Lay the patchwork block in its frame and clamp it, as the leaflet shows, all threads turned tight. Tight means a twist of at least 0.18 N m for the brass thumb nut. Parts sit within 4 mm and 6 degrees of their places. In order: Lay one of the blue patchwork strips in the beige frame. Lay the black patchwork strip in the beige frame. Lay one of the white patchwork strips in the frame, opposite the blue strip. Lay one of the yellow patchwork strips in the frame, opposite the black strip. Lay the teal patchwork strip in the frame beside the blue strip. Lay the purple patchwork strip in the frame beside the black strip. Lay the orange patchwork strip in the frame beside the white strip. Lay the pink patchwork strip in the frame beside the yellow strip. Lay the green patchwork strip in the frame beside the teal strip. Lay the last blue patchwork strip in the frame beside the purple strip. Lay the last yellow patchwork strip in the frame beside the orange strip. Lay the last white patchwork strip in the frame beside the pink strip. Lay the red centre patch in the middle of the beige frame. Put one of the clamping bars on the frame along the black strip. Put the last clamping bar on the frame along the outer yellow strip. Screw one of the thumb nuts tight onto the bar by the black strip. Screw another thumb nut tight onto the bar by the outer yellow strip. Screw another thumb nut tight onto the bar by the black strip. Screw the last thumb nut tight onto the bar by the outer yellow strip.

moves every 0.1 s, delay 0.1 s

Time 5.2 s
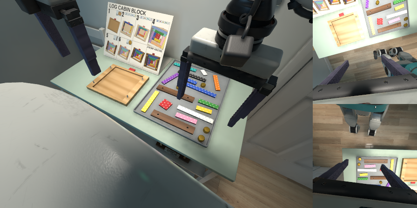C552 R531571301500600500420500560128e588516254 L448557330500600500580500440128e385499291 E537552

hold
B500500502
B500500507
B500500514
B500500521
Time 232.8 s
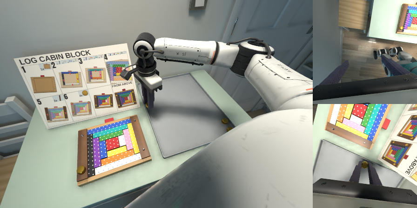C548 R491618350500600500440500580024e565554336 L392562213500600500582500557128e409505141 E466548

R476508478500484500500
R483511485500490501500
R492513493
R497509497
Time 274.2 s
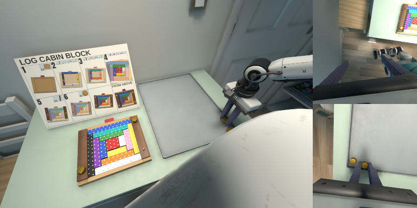C548 R580631339500600500469500595025e624527292 L392562213500600500582500557128e409506140 E466548

R487473498500491500500
R474476497500488500500
R462482496499486500500
R452490495499484500500
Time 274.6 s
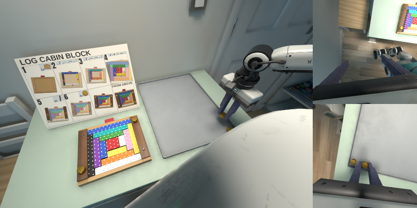C548 R571620338500600500455500589025e625527291 L392562213500600500582500557128e409506141 E466548

R447497494500482500500
R445500494500481501500
R445500494500482501500
R445500494500482500500
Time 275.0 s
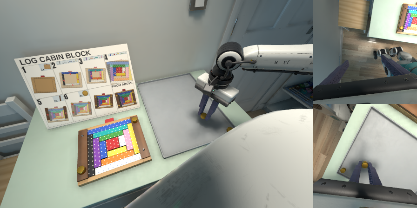C548 R548619336500600500433500574025e618538305 L392562213500600500582500557128e409506141 E466548

R445500494500481500500
R445500494500481501500
R444500494500482501500e452526531
R445500494500482500500e448522528
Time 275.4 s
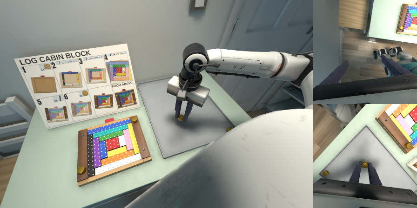C548 R524619333500600500415500552025e601553321 L392562213500600500582500557128e409506141 E466548

R445500494500481500500e445517524
R445500493500481501500
R445500493501482501500
R445500494501482501500
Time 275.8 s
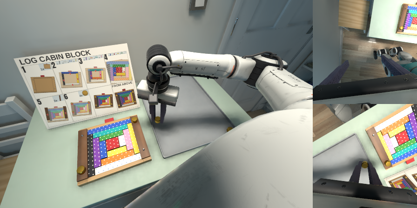C548 R500618330500600500404500527025e577561332 L392562213500600500582500557128e409506141 E466548

R444500494500482501500
R445500494500482501500
R446500494500481501500
R445499494500481501500
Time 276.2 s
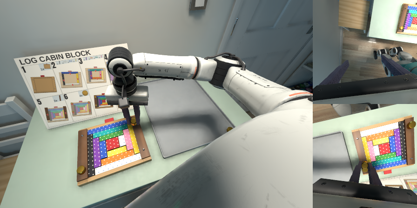C548 R476618328500600500400500499025e553563335 L392562213500600500582500557128e409506141 E466548

R445500494501482501500
R445500494501482501500
R445500494500481501500
R445500494500481501500
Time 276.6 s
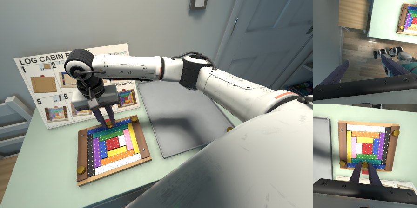C548 R452618325501600500404501471025e529561331 L392562213500600500582500557128e409506141 E466548

R446501494501482501500
R451504495501484501500
R458508496500486502500
R473512498500492502500
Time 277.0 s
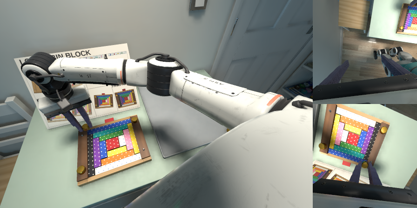C548 R430620322501600500415501447025e507555320 L392562213500600500582500557128e409506141 E466548

R486514500501497501500
R494510501
R498504501
hold
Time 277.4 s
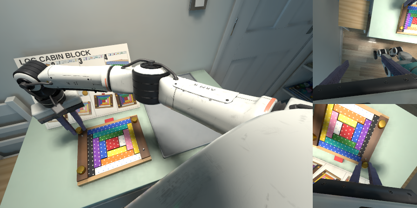C548 R424624322500600500418500443025e499555313 L392562213500600500582500557128e409506141 E466548

hold
hold
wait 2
R504501494
R507502490
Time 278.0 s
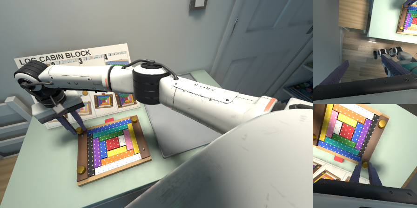C548 R424624322500600500418500443025e499555313 L392562213500600500582500557128e409506141 E466548

R506502491
R504501494
R502500497
R500500499
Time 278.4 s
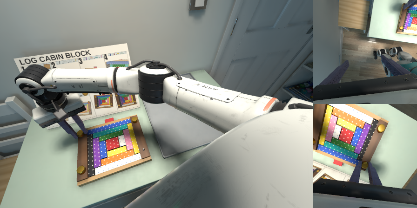C548 R426625318500600500418500443025e502557315 L392562213500600500582500557128e409506141 E466548

R500502499
R500503499
R500503500
R500503500
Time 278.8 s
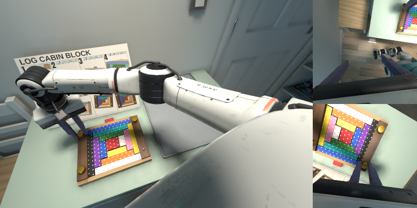C548 R427626318500600500418500443025e502558315 L392562213500600500582500557128e409506141 E466548

hold
hold
R500501500500523500500
R500501500500546500500e499507497
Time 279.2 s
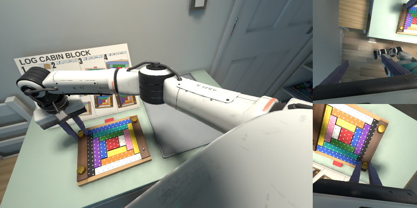C548 R427626318500600500416500446024e502558315 L392562213500600500582500557128e409506141 E466548

R500501500500555500500
R500501500500555500500
R500501500500555500500
R500501500500556500500
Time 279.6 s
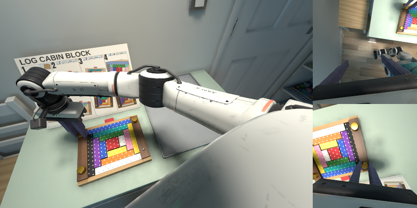C548 R427626318500600500401500514024e502560314 L392562213500600500582500557128e409506141 E466548

R500501500500556500500
R500501500500555500500
R500501500500555500500e501509496
R500501500500555500500
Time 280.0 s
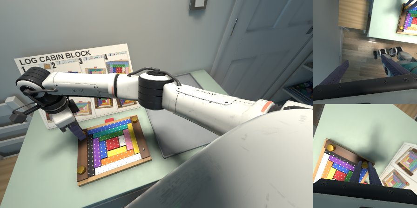C548 R427626318500600500444500583024e501561313 L392562213500600500582500557128e409506141 E466548

R500501500500555500500
R500501500500556500500
R500501500500556500500
R500501500500555500500
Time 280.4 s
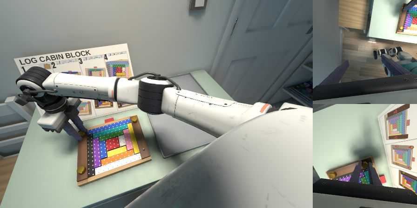C548 R427626318500600500534500594024e501565311 L392562213500600500582500557128e409506141 E466548

R500501500501555500500
R500501500500556500500e500510494
R500501500500556500500
R500501500500555500500
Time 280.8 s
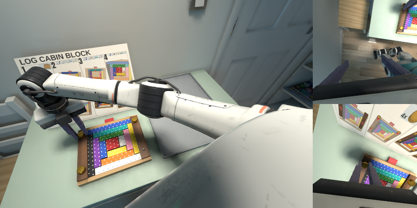C548 R427626318500600500588500547025e501567310 L392562213500600500582500557128e409506141 E466548

R500501499500555500500e501501500
R500502499500555500500
R500501500500555500500e500500500
R500501500500555500500
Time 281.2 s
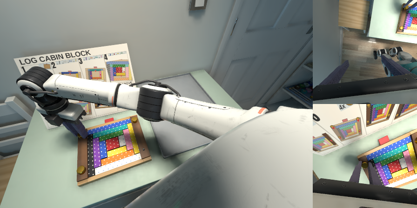C548 R427626318500600500594500467024e501568309 L392562213500600500582500557128e409506141 E466548

R500501500500556500500
R500502500500552500510
R500502500500532500500
R500502500500511500500
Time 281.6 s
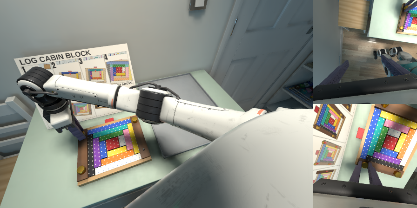C548 R427626318500600500540500409024e500570308 L392562213500600500582500557128e409506141 E466548

hold
hold
hold
R500499500500500500500
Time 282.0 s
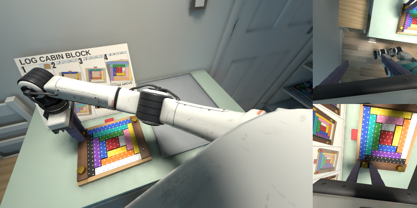C548 R427627318500600500531500405034e500570308 L392562213500600500582500557128e409506141 E466548

hold
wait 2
R499500500500477500500
R499500500500454500500
R500500500500446500500
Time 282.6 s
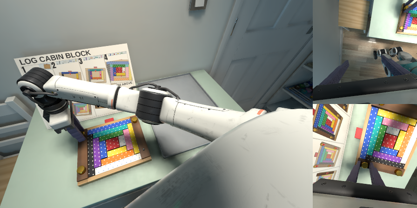C548 R426627318500600500552500415034e500570308 L392562213500600500582500557128e409506141 E466548

R501500500500446500500
R500500500500445500500
R500500500500445500500
R500500500500445500500
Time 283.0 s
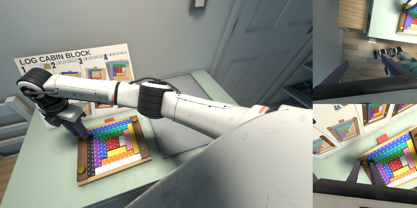C548 R427627318500600500598500481034e501567310 L392562213500600500582500557128e409506141 E466548

R500500500500445500500
R500500500500445500500
R500499500500445500500
R500500500499446500500
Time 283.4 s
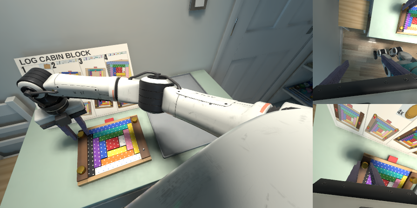C548 R427627318500600501581500559034e501564312 L392562213500600500582500557128e409506141 E466548

R500500500499446500500e500498501
R500500500500445500500
R500500500500445500500
R500500500500445500500
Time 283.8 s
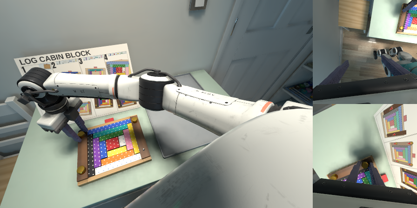C548 R427627318500600500511500599034e502562313 L392562213500600500582500557128e409506141 E466548

R500500500500445500500
R500500500500445500500
R500500500500446500500
R500500500500446500500
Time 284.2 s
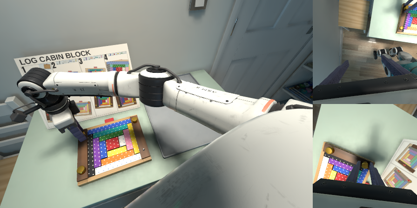C548 R427627318500600500434500576034e502560314 L392562213500600500582500557128e409506141 E466548

R500499500500445500500
R500500500500445500500
R500500500500445500500e499500500
R500500500500445499500
